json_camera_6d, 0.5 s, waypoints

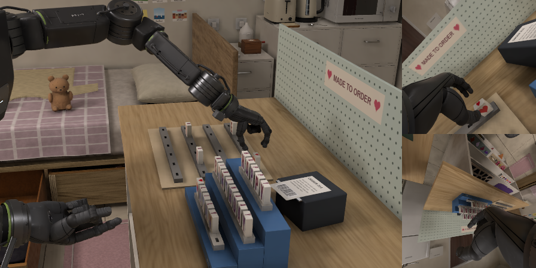R -133 122 754, 96 -27 2, 9 39 92, 29, tips 12 11 104, 12 68 105, 5 37 62, -9 34 56, -18 33 50. L 139 28 1350, 17 90 41, -97 23 -10, 36, tips 13 -15 104, 19 -64 106, 5 -64 105, -8 -34 55, -18 -32 50. Base. Camera 627, 1 -92 -38
{"right": {"position": [-0.133, 0.122, 0.754], "rotation": [0.261, 0.879, -0.398, 0.088, 0.389, 0.917], "gripper": 0.029, "thumb": [0.012, 0.011, 0.104], "index": [0.012, 0.068, 0.105], "middle": [0.005, 0.037, 0.062], "ring": [-0.009, 0.034, 0.056], "little": [-0.018, 0.033, 0.050]}, "left": {"position": [0.139, 0.028, 1.350], "rotation": [0.180, 0.378, -0.908, -0.969, 0.229, -0.096], "gripper": 0.036, "thumb": [0.013, -0.015, 0.104], "index": [0.019, -0.064, 0.106], "middle": [0.005, -0.064, 0.105], "ring": [-0.008, -0.034, 0.055], "little": [-0.018, -0.032, 0.050]}, "base": [0.000, 0.000, 0.000]}

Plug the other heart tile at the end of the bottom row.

{"right": {"position": [-0.133, 0.121, 0.754], "rotation": [0.262, 0.880, -0.397, 0.088, 0.388, 0.917], "gripper": 0.029, "thumb": [0.012, 0.011, 0.104], "index": [0.013, 0.068, 0.105], "middle": [0.005, 0.037, 0.062], "ring": [-0.009, 0.034, 0.055], "little": [-0.018, 0.033, 0.050]}, "left": {"position": [0.145, 0.037, 1.352], "rotation": [0.180, 0.376, -0.909, -0.968, 0.233, -0.095], "gripper": 0.036, "thumb": [0.013, -0.016, 0.104], "index": [0.019, -0.063, 0.106], "middle": [0.005, -0.064, 0.105], "ring": [-0.008, -0.034, 0.055], "little": [-0.018, -0.032, 0.050]}, "base": [0.000, 0.000, 0.000]}
